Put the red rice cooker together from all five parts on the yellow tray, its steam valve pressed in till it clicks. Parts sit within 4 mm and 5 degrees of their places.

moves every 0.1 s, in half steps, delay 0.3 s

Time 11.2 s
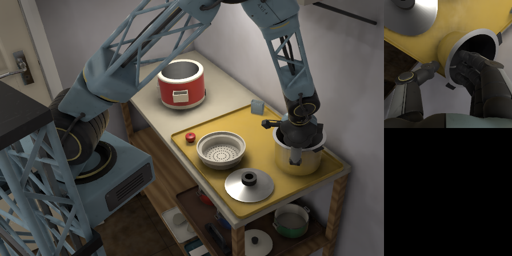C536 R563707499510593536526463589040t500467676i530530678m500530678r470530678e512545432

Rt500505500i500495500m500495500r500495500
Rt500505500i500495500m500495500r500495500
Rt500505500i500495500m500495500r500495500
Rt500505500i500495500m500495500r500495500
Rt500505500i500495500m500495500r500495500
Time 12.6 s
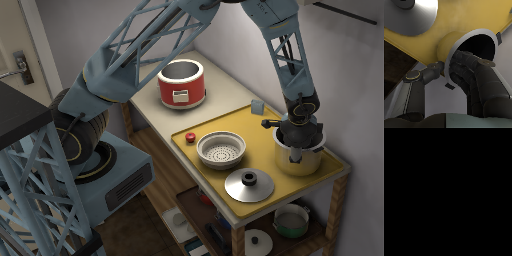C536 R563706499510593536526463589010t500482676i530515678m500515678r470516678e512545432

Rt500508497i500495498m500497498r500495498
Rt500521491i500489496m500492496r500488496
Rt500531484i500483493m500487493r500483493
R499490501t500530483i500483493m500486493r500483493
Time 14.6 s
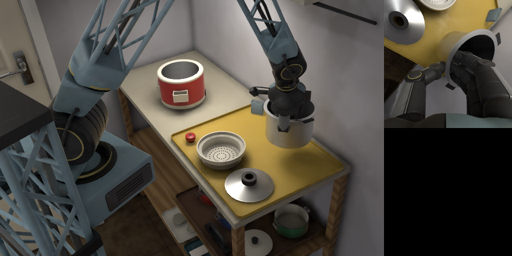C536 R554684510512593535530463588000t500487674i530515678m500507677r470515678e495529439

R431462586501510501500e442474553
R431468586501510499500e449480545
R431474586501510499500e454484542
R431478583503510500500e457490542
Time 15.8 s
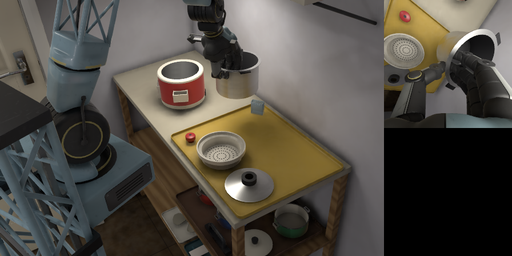C536 R512667561520592533548461579000t500487674i530515678m500507677r470515678e462516471

R430498587501510499500e484514550
R431500583503510500500e482518553
R435498579503510500500
R433500580501510499500
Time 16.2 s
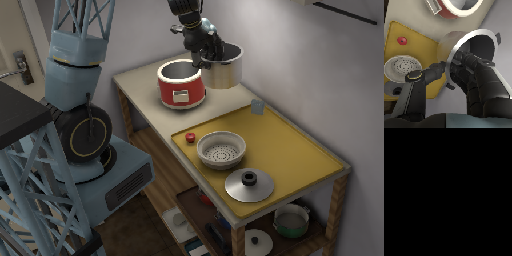C536 R498666579523592531553461575000t500487674i530515678m500507677r470515678e457517481

R430502585501510499500
R427504588501510499500
R428504589501510499500
R432506582501510499500
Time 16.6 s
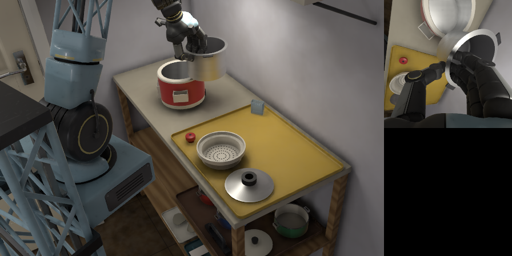C536 R484666596525592530559461571000t500487674i530515678m500507677r470515678e452521493

R440506573504508498500t500528485i500480491m500487494r500482492
R461502546504506498500
R483498519e498510514
Re506502503
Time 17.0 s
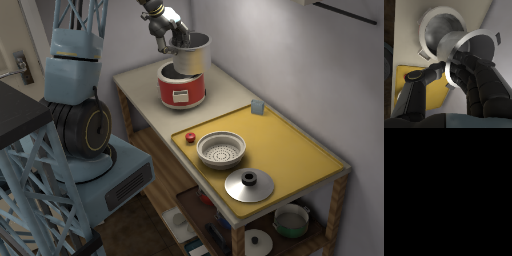C536 R469668614527592528564461566000t500487674i530515678m500507677r470515678e444527507

hold
hold
hold
hold
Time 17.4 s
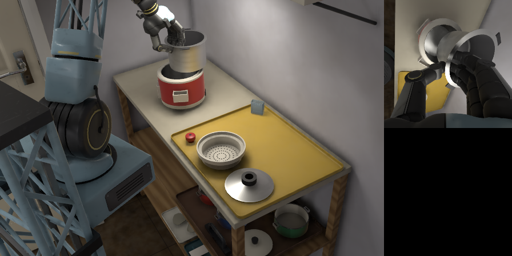C536 R465668618528592528565460564000t500487674i530515678m500507677r470515678e443529512

hold
R500498500
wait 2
R487500494
R470500486499500499500
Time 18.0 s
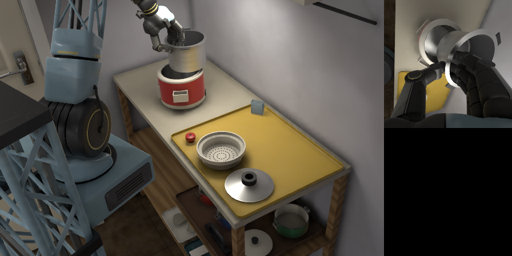C536 R465668618528592528565460565000t500487674i530515678m500507677r470515678e443529512

R459502482
R461502481
R472510486
R487518494
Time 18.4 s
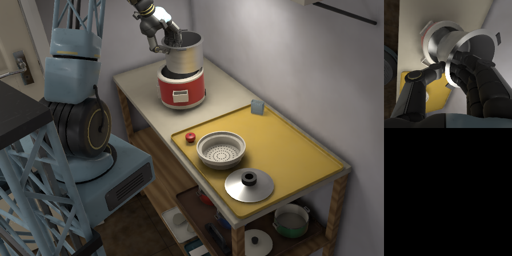C536 R461668617528592528565460565000t500487674i530515678m500507677r470515678e441529512

R497536500
R503548503
R503554500t500527485r500481491
R501554501
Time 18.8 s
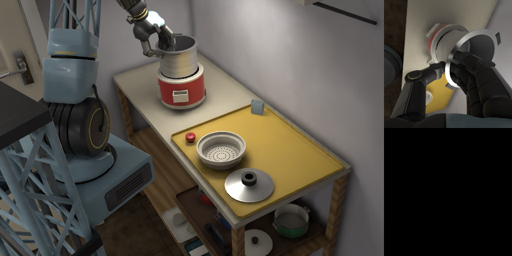C536 R456672615528592527565460565000t500487674i530515678m500507677r470515678e437528512

R500554500
R500554500
R500544497
R501532499
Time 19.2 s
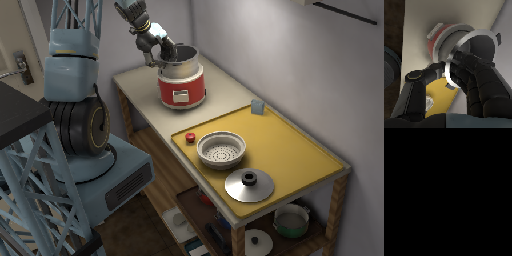C536 R457684615528592527565461565000t500487674i530515678m500507677r470514677e436533519

R500516500
R500504500
hold
hold
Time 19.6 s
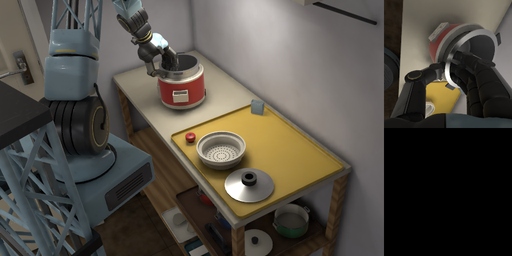C536 R457693615528592527565461565000t500487674i530515678m500507677r470515677e433538525

Rt500518492i500486495m500492497r500488495
R501496499t500504498i500497499m500498499r500497499
R501494499t500499500i500501500m500501500r500501500
R500492500
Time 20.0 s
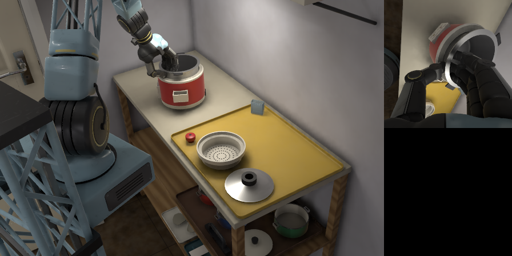C536 R457693615528592527565461565000t500487674i530515678m500507677r470515677e433538525

R500492500t500500499i500500499m500500499
R500488500t500500499i500500499m500500499r500500499
R500476500t500497499i500503499m500503499r500502499
R500460500t500491500i500508499m500512500r500507499
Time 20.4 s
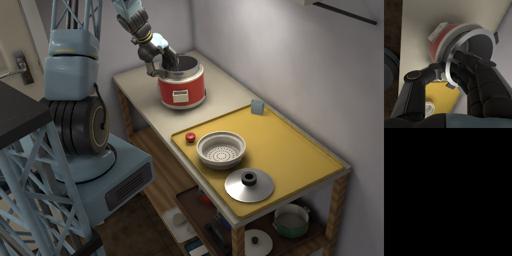C536 R457692615528592527565460565001t500485675i530517678m500509677r470517678e433538525

R499444499t500486501i500512500m500519501r500512500
R499434499t500483500i500513500m500520500r500514500e520472459
R500440500t500485501i500510501m500514501
R503456500t500493500i500505500r500505500
